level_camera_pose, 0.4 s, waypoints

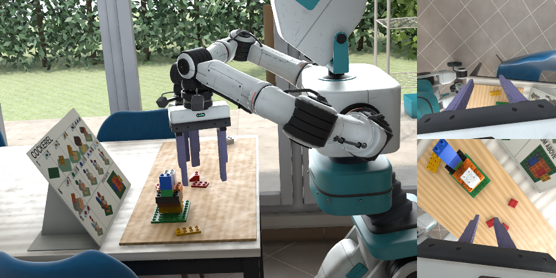R -97 621 1751, 0 100 0, -56 0 83, 44. L -47 513 1326, 0 100 0, -99 0 -17, 76. Base. Camera 733, -2 30 95, 100 7 0
R476655688500600500444500583044 L488628581500600500401500483076 B500500500

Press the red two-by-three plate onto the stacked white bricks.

R480666699500600500407500537044
